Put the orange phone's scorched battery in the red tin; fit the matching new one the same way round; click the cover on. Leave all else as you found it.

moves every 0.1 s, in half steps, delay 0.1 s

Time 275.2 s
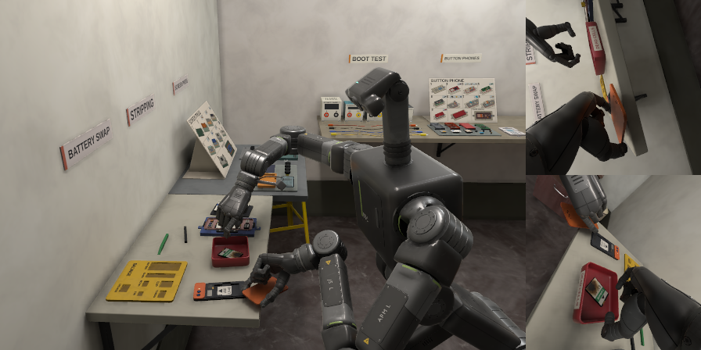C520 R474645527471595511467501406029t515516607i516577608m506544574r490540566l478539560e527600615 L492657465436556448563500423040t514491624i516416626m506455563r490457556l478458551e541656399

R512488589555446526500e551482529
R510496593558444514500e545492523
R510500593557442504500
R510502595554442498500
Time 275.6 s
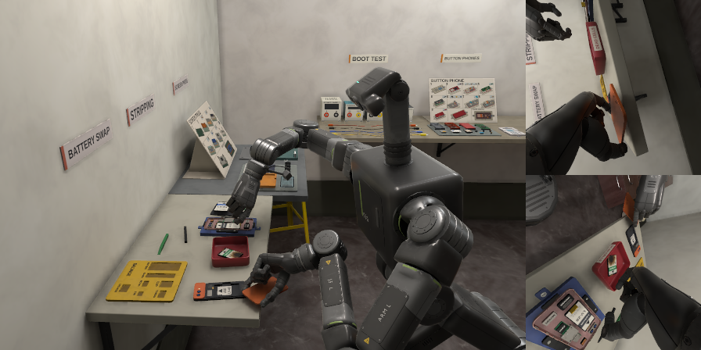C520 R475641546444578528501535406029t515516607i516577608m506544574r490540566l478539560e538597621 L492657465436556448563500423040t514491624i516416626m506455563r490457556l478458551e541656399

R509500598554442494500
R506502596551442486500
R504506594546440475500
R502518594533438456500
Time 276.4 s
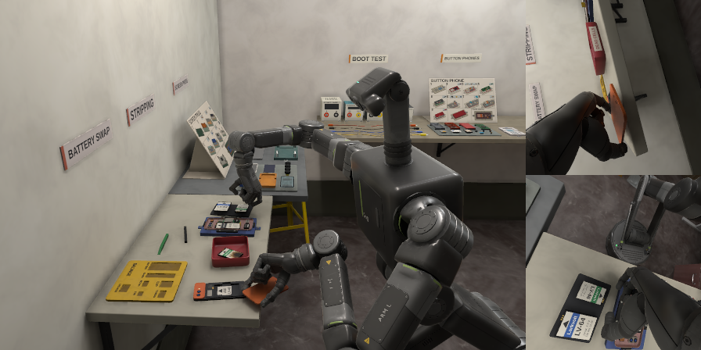C520 R478648586457589515584545469029t515516607i516577608m506544574r490540566l478539560e540598622 L492657465436556448563500423040t514491624i516416626m506455563r490457556l478458551e541656399

R491528529483478439500
R498516514490488465500e452502469
R500506504
hold
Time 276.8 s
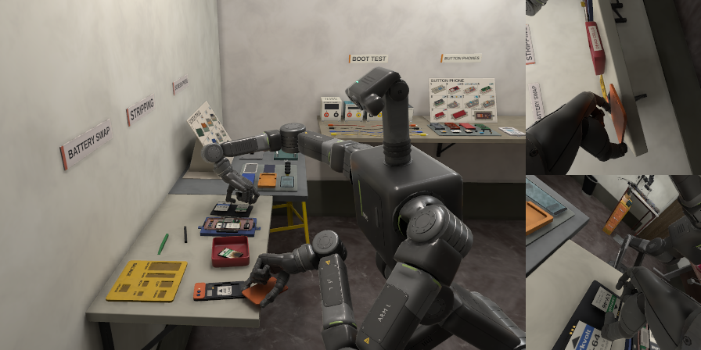C520 R478656592499600499599501484029t515516607i516577608m506544574r490540566l478539560e526599614 L492657465436556448563500423040t514491624i516416626m506455563r490457556l478458551e542656398

hold
R502504500
R502510500502500500500
R502514500
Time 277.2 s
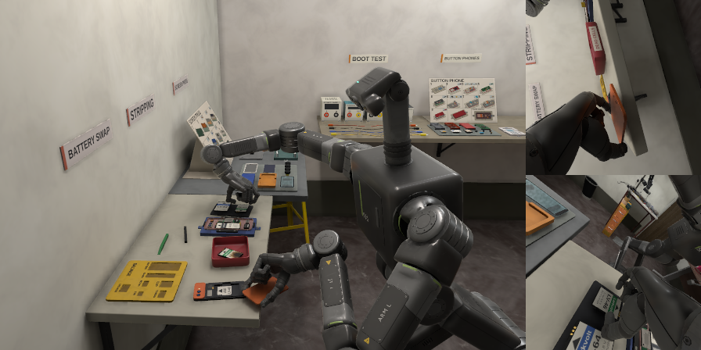C520 R478656593499600500599501484029t515516607i516577608m506544574r490540566l478539560e525598614 L492657465436556448563500423040t514491624i516416626m506455563r490457556l478458551e542656399

R502516500502502500500
R502514500
R502508500
hold
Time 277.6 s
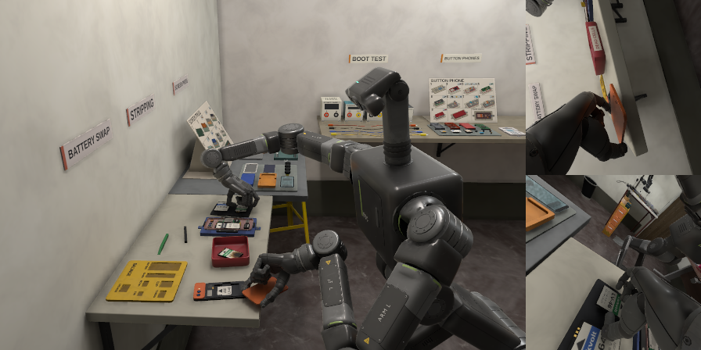C520 R478660593499600501599501483029t515516607i516577608m506544574r490540566l478539560e525600613 L492657465436556448563500423040t514491624i516416626m506455563r490457556l478458551e542656399

hold
R502498498t501504499i500497499
Rt501506499i500495499
Ri501495500
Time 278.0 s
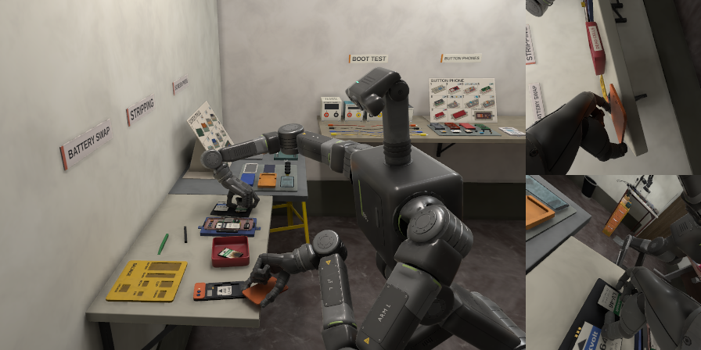C520 R478661593499600501599501483027t516518607i516576608m506544574r490540566l478539560e525600613 L492657465436556448563500423040t514491624i516416626m506455563r490457556l478458551e542656399

Ri501495500
Rt500498500i500499500
Rt500504499i501494498m500500498r500500499l500501499
Rt501512497i502488495m500500497r500500497l501500497
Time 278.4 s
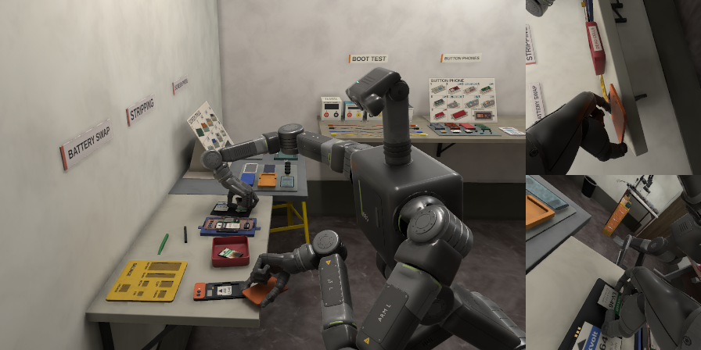C520 R478661593499600501599501483023t516520606i517573608m506544574r490540566l478539560e525600613 L492657465436556448563500423040t514491624i516416626m506455563r490457556l478458551e542656399

Rt502517495i503485494m500500497l501501497
Rm500500497r500500497
Rt502519494i503483493m500500497r500500497l501501497
Rm500500497
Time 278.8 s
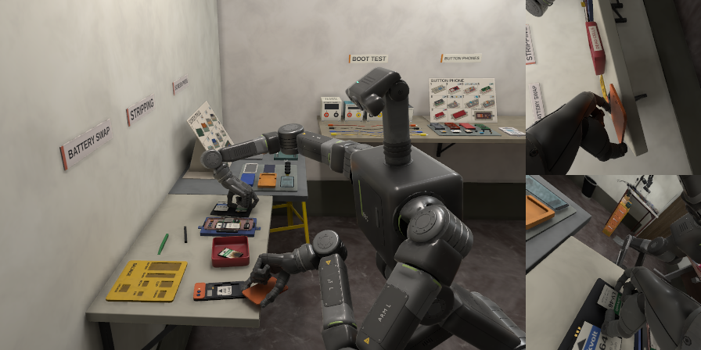C520 R478660593499600501599501483023t517520607i518572607m506544570r490540563l479540557e525600613 L492657465436556448563500423040t514491624i516416626m506455563r490457556l478458551e542656399

Rm500500497r500500497
Rm500500497r500501497l500500498
hold
Rm500500497r500501497l500500498
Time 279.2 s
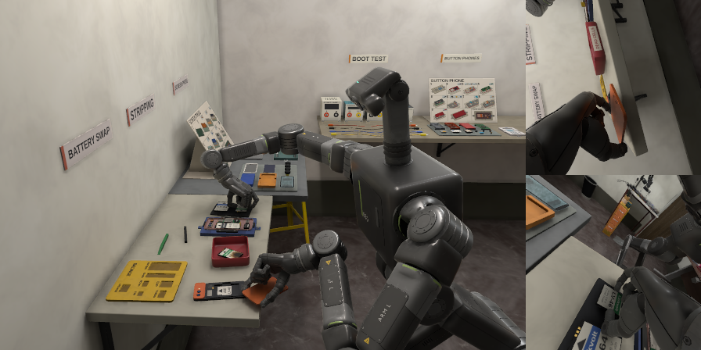C520 R478660593499600501599501483022t517521607i518572608m506544567r490540559l479540554e525600613 L492657465436556448563500423040t514491624i516416626m506455563r490457556l478458551e542656399

hold
hold
R502494500m500501498r500501499l500501499
R504490498
R503478492503502506500
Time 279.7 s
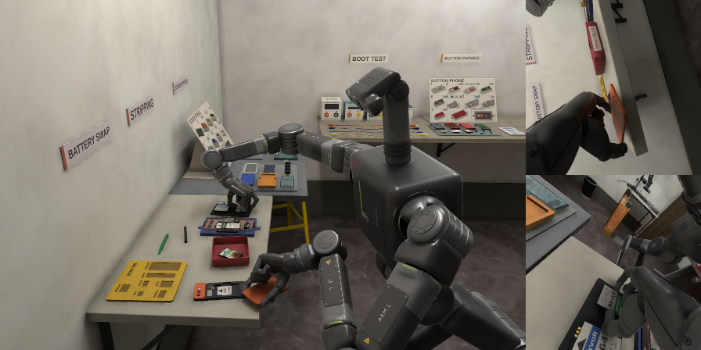C520 R478660593499600501599501483022t517521607i518572608m507544564r490541557l479540552e525600613 L492657465436556448563500423040t514491624i516416626m506455563r490457556l478458551e542656399

R504466481505504513500r499501499l500501499
R504454467509508525500
R507446455512514535500
R507442437509520543500 Lt501468494
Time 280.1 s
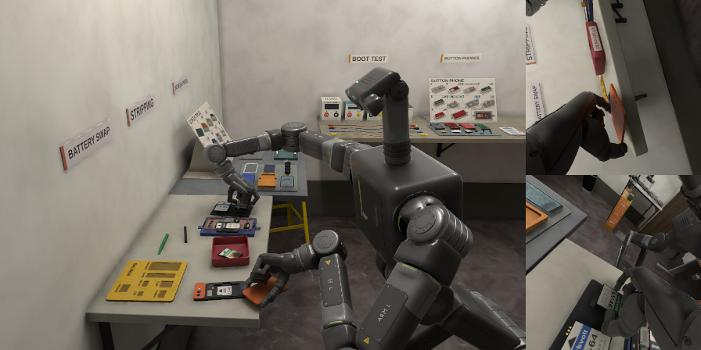C520 R478654590490599505597511480023t517521607i518572608m507545563r490542556l478542551e528598616 L492657465436556448563500423040t514491624i516416626m506455563r490457556l478458551e542656399

R507446421503522548500
R506458405493526545500
R503468397482528538500e513488507
R502480389473528529500
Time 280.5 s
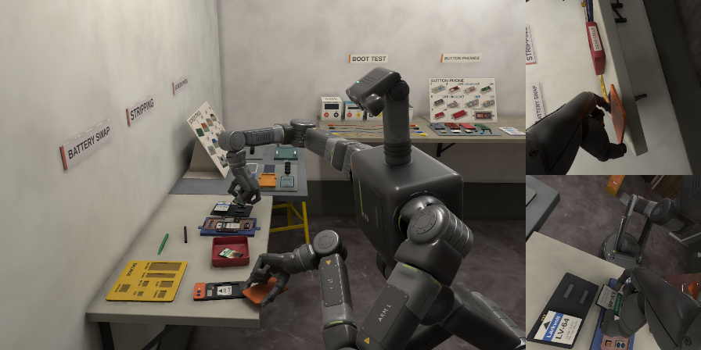C520 R478644574460591512584542466023t517521607i518572608m507545563r490542556l478542551e534596619 L492657465436556448563500423040t513491624i516416626m506455563r490457556l478458551e542656398

R502488385468528520500
R499496383463528510500
R497500382460528502500 Lt504468495
R497500382460528498500
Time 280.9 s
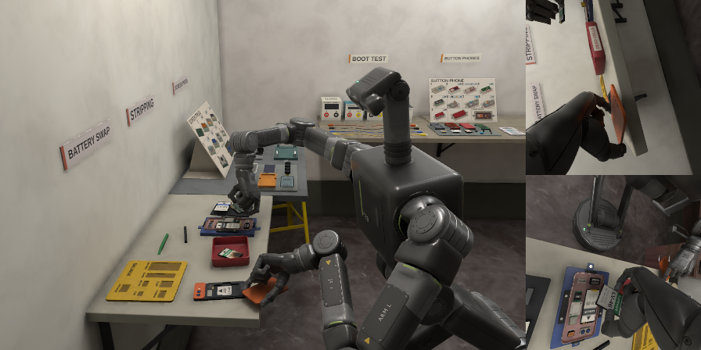C520 R477641550447585504567545441023t517521607i518572608m507545563r490542556l478542551e532595618 L492657465436556448563500423040t512491624i516416626m506455563r490457556l478458551e542656399

R497500382459528496500e465504478
R497498384461528494500e461502472
R497498382461528490500e456504467
R497502382464528486500
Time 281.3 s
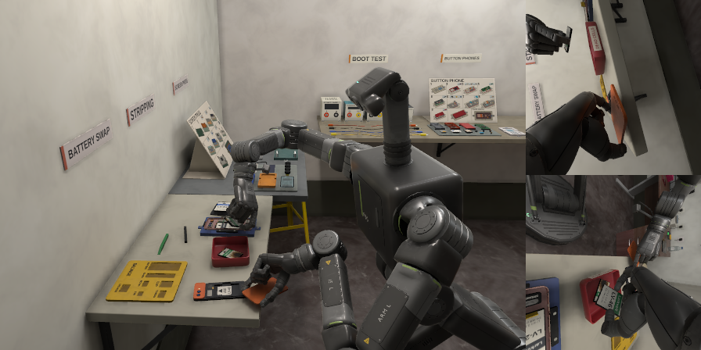C520 R476641525448585491553523418023t517521607i518572608m507545563r490542556l478542551e525596613 L492657465436556448563500423041t513491624i516416626m506455563r490457556l478458551e541656399

R495506384470528481500
R494518386477528472500t503519493i501483493r500501500
R492528390486528465500e431506423
R491538396498528460500
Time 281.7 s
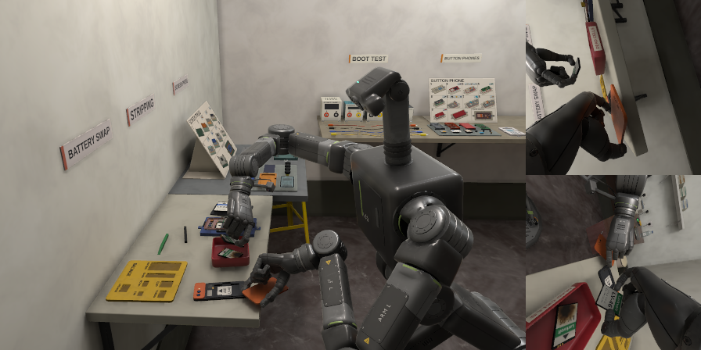C520 R475643501458589482536498407023t517521607i518572608m507545563r490543556l478542551e512598603 L492657465436556448563500423041t513491624i516416626m506455563r490457556l478458551e542656399

R490544405507528457500 Lt505468494
R493544420515524456500
R495540438520520460500
R495528458517514470500
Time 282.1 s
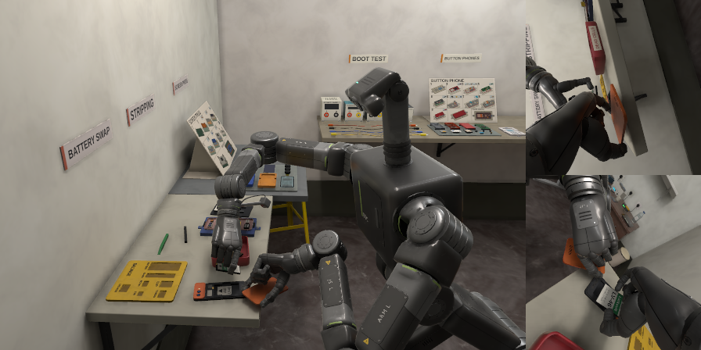C520 R474652481485598491515493401023t519521607i517572608m507545563r490543556l478542551e499599583 L492657465436556448563500423041t514491624i516416626m506455563r490457556l478458551e541656399

R497518472514508480500
hold
R502500496
Rt500519492
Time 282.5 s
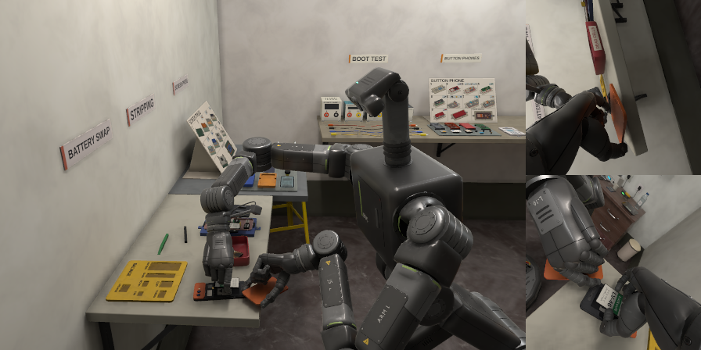C520 R474657475501600502508502400023t519521607i517572608m507545563r490543556l478542551e494600571 L492657465436556448563500423040t515491624i516416626m506455563r490457556l478458551e541656399

hold
hold
hold
R500498502t499518493i503482492
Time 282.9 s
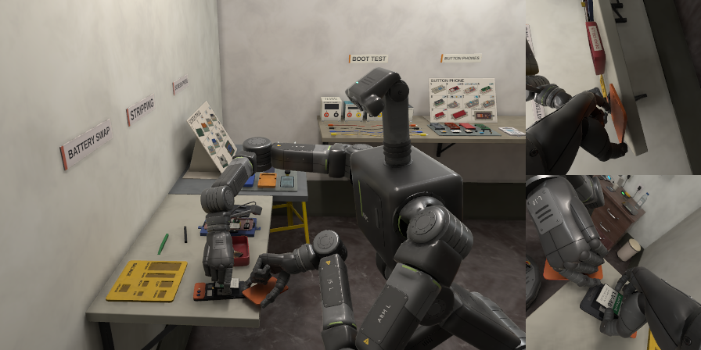C520 R474657475500600501508501400022t519521607i516573608m507545563r490543556l478542551e494600571 L492657465436556448563500423040t515491624i516416626m506455563r490457556l478458551e541656399

hold
hold
R502498502
Re500492498
